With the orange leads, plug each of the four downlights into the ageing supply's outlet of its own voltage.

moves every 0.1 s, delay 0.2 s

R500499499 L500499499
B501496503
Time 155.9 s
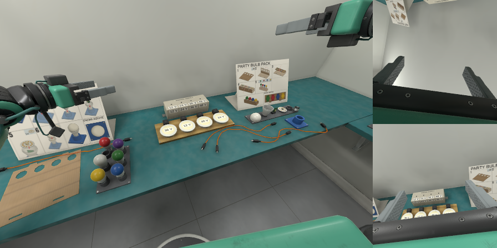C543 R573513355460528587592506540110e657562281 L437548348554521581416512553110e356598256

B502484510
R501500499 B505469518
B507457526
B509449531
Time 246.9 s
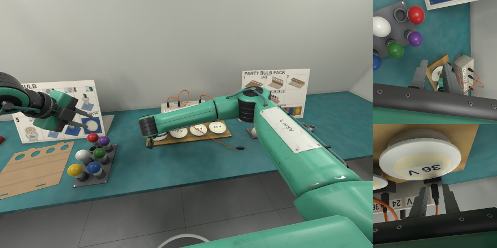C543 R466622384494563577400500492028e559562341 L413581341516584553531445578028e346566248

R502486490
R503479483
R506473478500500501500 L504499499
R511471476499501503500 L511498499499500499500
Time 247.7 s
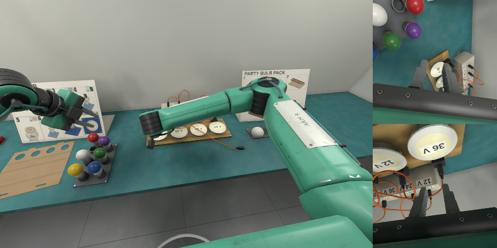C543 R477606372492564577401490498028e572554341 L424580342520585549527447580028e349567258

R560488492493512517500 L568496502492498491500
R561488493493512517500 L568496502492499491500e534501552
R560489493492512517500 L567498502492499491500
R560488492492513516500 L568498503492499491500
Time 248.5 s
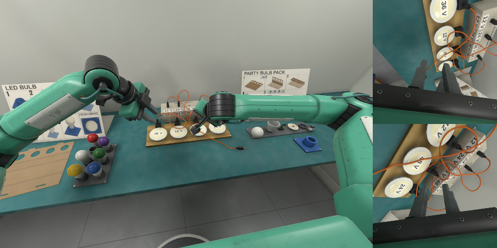C543 R527596365483574565423449538028e629558319 L482579345541586529511464593028e380570300

R559488492491513514500 L567499502492499491500
R559488492491514514500 L566500503491498491500
R557488492491514514500 L563504503492498492500
R557488492490513513500 L559512502493499492500
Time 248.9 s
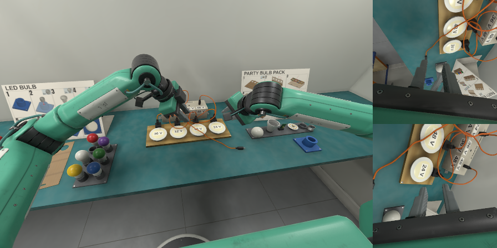C543 R550591363479577560443441557028e646559300 L508579346550584520505474596028e397572311

R558487492490514513500 L553525502493499492500
R558487492490514513500 L548536502493499493500
R557487492490514513500 L545544502494499494500
R554488493490513511500 L543545502495499494500
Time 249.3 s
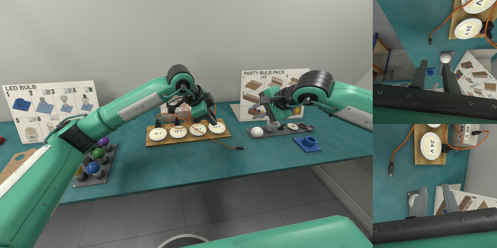C543 R580585359473581552474442577028e661557268 L536590348560579509501487599028e421581318

R546490493491512509500 L543547502494499494500
R535492494493510507500 L540546502494499495500
R521494497496506504500 L533542501496499495500
R509497498498502502500e501503498 L524534501498499496500
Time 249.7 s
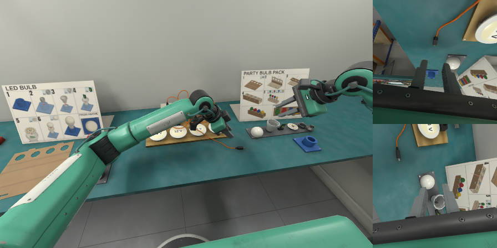C543 R600581357470583546497451587028e663556254 L556610349566575502499497600028e436593316

L511522501499500498500
L503510500
hold
hold
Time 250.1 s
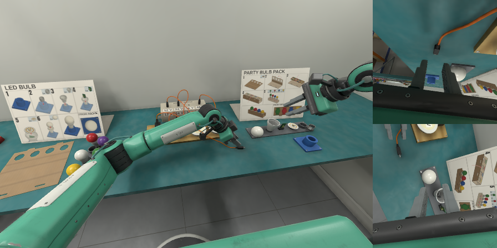C543 R603580356469584545500452588028e663556253 L563620350569573501499500600028e441599313

hold
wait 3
R497499499 L497499499
hold
hold
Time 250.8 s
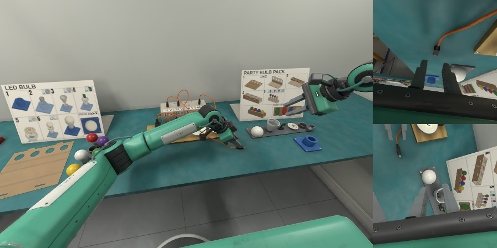C543 R602580356469584545500452588028e663556253 L562620350568573501499500600028e441599314

hold
L501500499
L502503499500500499500
L507510499500499498500
L512517499500499496500
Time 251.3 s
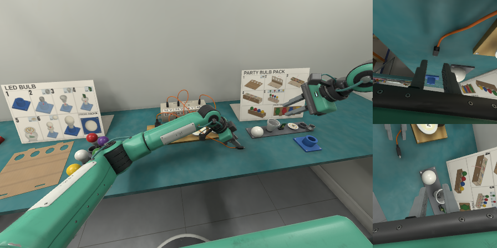C543 R602580356469584545500452588028e664556253 L563620350569573501499500600028e441599313

L514520499500500496500
L513518499500500496500
L509512499
L504506499
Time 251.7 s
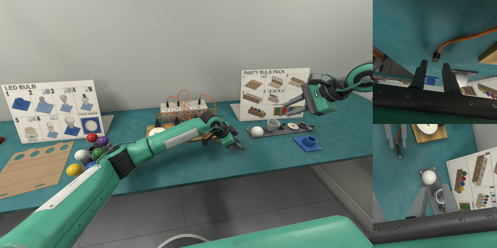C543 R602580356469584545500452588028e663556253 L568628350572569501498500600028e445605310

L501501499
hold
hold
L499499499500500499472
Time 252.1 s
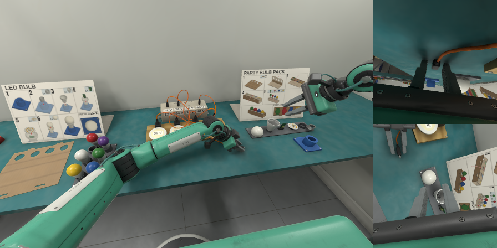C543 R602580356469584545500452588028e663556253 L570631350573568501498500600028e446606310

hold
hold
hold
hold
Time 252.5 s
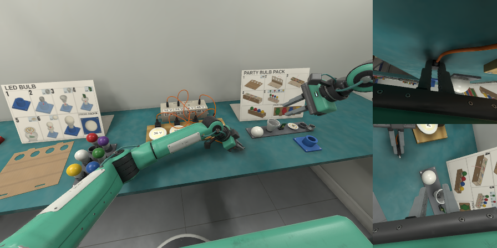C543 R602580356469584545500452588028e664556253 L570631350574567501498500600011e446606310

hold
L499497499
L499493499
L499483499
L498473501501500501500
L492468508506502504500
